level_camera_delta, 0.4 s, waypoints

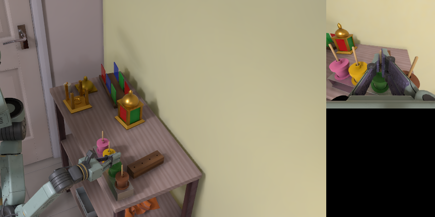R -97 1148 1051, 72 17 68, 69 -1 -72, 3. Base. Camera 1288, 5 64 76, 100 -8 0

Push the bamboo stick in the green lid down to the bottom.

R502510501500500501497 B500500500
